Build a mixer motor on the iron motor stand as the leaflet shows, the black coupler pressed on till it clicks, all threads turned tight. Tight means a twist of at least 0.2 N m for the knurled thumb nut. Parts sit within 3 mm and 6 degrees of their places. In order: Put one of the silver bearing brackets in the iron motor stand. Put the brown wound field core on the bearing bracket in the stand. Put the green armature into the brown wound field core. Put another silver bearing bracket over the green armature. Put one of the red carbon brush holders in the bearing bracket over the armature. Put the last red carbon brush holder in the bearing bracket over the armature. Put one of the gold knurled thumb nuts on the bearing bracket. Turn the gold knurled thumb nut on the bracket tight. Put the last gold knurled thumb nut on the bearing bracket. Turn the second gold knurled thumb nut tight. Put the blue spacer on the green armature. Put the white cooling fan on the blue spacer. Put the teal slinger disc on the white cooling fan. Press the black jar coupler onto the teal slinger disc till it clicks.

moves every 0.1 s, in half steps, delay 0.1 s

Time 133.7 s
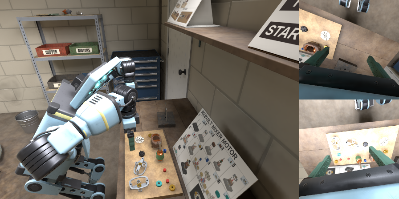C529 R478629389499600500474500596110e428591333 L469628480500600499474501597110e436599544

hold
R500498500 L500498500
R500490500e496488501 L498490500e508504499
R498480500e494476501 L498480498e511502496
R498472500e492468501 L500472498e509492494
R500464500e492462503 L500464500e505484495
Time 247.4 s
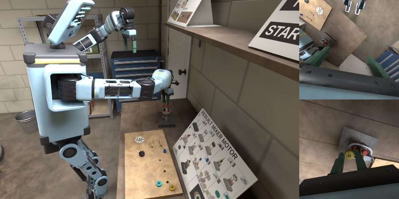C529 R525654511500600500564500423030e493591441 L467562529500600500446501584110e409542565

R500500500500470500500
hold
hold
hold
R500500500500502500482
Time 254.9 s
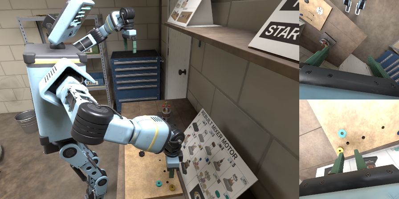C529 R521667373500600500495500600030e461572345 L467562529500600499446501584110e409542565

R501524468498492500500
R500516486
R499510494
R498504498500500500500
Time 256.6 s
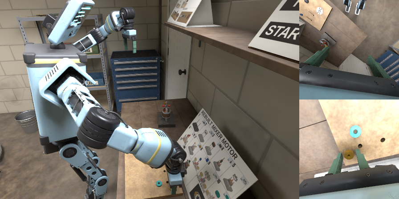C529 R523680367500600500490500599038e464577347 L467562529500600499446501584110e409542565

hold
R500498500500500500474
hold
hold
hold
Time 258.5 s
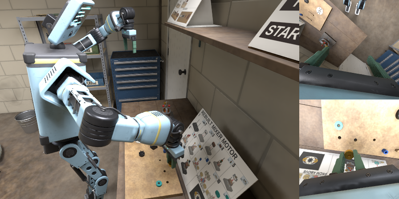C529 R523663389501600499444501583024e464576348 L467562529500600500446501584110e409542565

R502450624500422500500
R504454624500420500500e550538548
R504456624500420502500e556534561
R504458626500422500500
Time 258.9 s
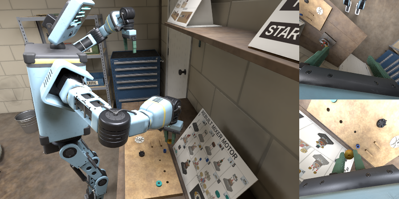C529 R524651419500600500405500530024e476585359 L467563529500600500446501584110e409543565

R502462626500422500500
R502468626500420500500
R504468628500418500500
R504470630500418500500
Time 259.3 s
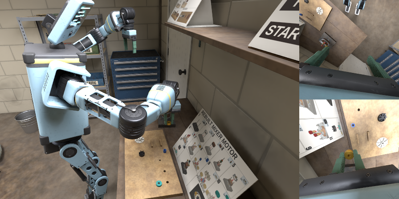C529 R525644443500600500402500478024e485591372 L467563529500600500446501584110e409542565

R502474630500418500500
R504478630500418500500e538498615
R504486628500418500500e530492615
R502498626500420500500e518494616
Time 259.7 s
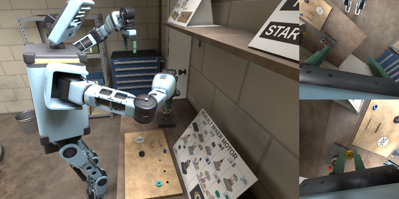C529 R525639471499600500433499426024e495593397 L467563529500600500446501584110e409542565

R502510609502432498500
R503530579502448498500
R502542545500468498500
R501544518
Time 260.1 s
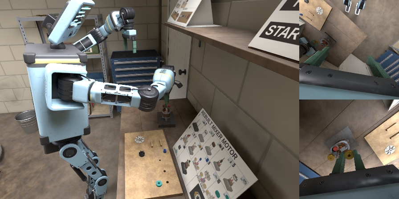C529 R525642491500600500473499404024e497593418 L467562529500600499446501584110e409542565

R502534502502498500500
R500522498
R500510498
hold
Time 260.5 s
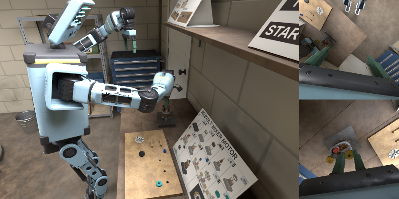C529 R526649493500600500476500403024e496596421 L467562529500600500446501584110e409542565

hold
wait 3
R502502500
R504506501
R502510500
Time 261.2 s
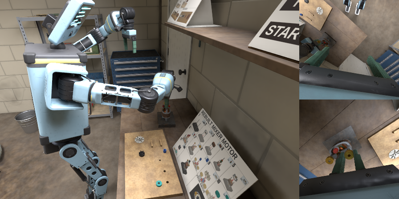C529 R526649493500600500476500403024e496596421 L467562529500600499446501584110e409542565

R502512500
R500512500
R500512500
R500512500
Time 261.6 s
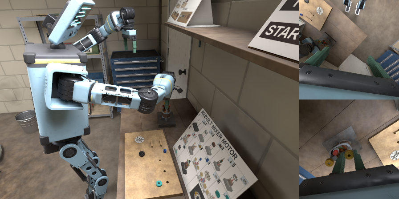C529 R526652493500600500476500403024e496597421 L467562529500600499446501584110e409542565

R500510500
R500508500
hold
hold
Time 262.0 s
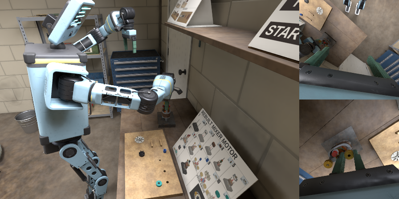C529 R526653493500600500476500403024e496598421 L467562529500600499446501584110e409542565

hold
R500504500500538500500
R500504500500578500500
R500504500500604500500
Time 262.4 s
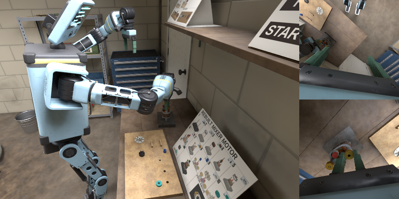C529 R526653493500600500450500413024e495599421 L467562529500600499446501584110e409543565

R500504500500614500500e497508504
R500504500500620500500
R500504500500622500500
R500504500500622500500
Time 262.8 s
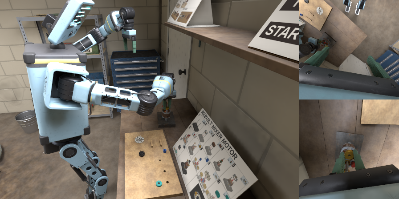C529 R526653493500600500404500471024e495600422 L467562529500600499446501584110e409542565

R500504500500622500500
R500504500500622500500
R500504500500622500500e495512503
R500504500500622500500
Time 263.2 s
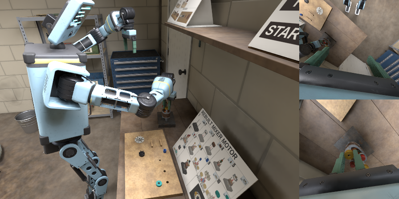C529 R526653493500600500424500565024e493604423 L467562529500600499446501584110e409542565

R500504500500620500500
R500504500500620500500
R500504500500622500500
R500504500500622500500e493516505
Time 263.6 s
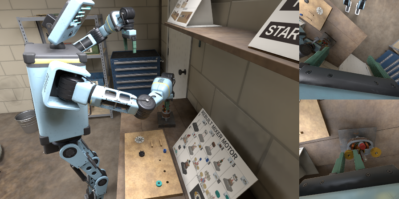C529 R526653493500600500492500600024e492607424 L467562529500600499446501584110e409542565

R500504500500622500500
R500504500500622500500
R500504500500620498500
R500504500500610498500
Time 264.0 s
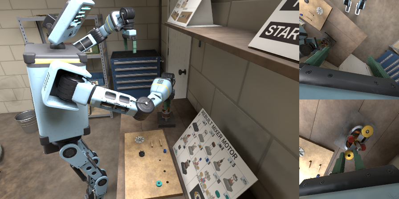C529 R526653493500600500573500568024e491611425 L467562529500600499446501584110e409542565

R500504500500594500500e491514505
R500504500502556500500
R500504500500520500500
R500504500500504500500
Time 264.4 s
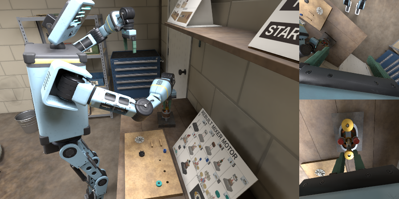C529 R526653493500600500598500521024e489614427 L467562529500600500446501584110e409542565

hold
R500500500
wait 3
R500500500500500500510
R500500500500500500505
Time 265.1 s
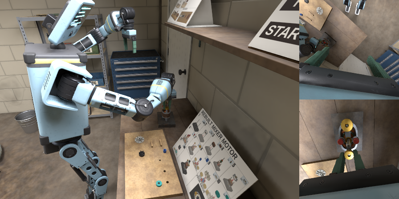C529 R526653493500600500598500520024e489614427 L467562529500600499446501584110e409542565

hold
hold
R500500500500496500500
R500502500500462500500
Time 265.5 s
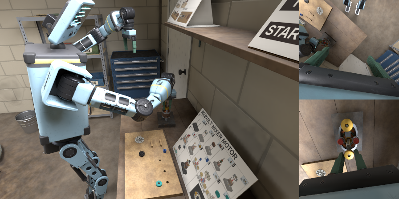C529 R526653493500600500598500520029e489614427 L467562529500600500446501584110e409542565

R500504500500416500500
R500504500500390500500
R500502498500382500500
R500502498500380500500e512478490
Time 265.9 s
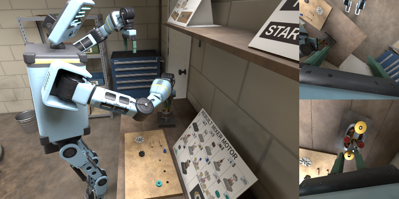C529 R526654493500600500575500566029e490612425 L467562529500600499446501584110e409542565

R500500500500380500500
R500500500500380500500
R500500502500380502500
R500500500498380500500
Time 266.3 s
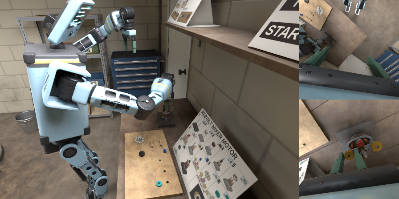C529 R526654493500600500495500600029e492608423 L467562529500600499446501584110e409542565

R502500500500380500500e509480493
R500500498500380500500
R500500498500380500500
R500500500500380500500
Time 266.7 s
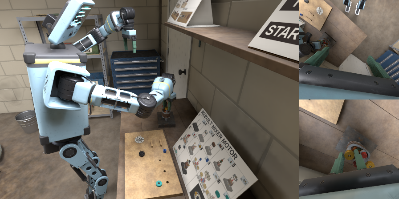C529 R526654492500600500413500549029e494603422 L467562529500600499446501584110e409542565

R500500500498380500500
R500498502500382500500
R500500500500380500500e507482497
R500500500500380500500
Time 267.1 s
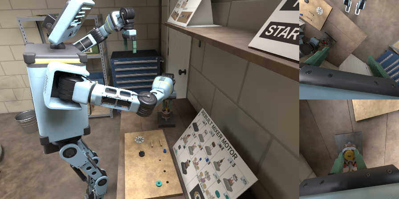C529 R526654493500600500403500474029e494602422 L467562529500600499446501584110e409542565

R500500500500380500500
R500500500500380500500
R502500500500380500500
R500500500500380500500
